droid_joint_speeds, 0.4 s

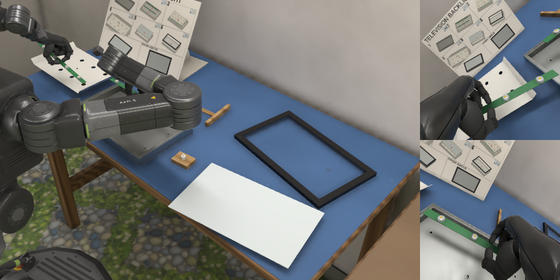R joints 95 45 -91 123 -130 83 -84, 487 -130 87, 4 13 -99, 98 -22 1, 2, tips 18 34 106, 18 58 108, 6 44 66, -10 42 59, -21 41 53. L joints 96 61 -86 121 62 -69 53, 488 212 107, 0 0 -100, -98 21 0, 2, tips 18 -34 106, 19 -58 108, 6 -44 66, -10 -41 59, -21 -41 54. Torso joints 215. Base. Camera -518 -1014 971, 66 41 -63, 52 -85 0

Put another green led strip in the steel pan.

[-0.15, 0.00, -0.09, -0.02, -0.20, -0.08, 0.06, 1.00, 0.000, 0.000, 0.000, 0.000, 0.000, 0.000, 0.000, 0.000, 0.000, 0.000, 0.000, 0.000, 0.000, 0.000, 0.000, 0.00, 0.00, 0.00, 0.00, 0.00, 0.00, 0.00, 1.00, 0.000, 0.000, 0.000, 0.000, 0.000, 0.000, 0.000, 0.000, 0.000, 0.000, 0.000, 0.000, 0.000, 0.000, 0.000, 0.000, 0.000, 0.000, 0.000]
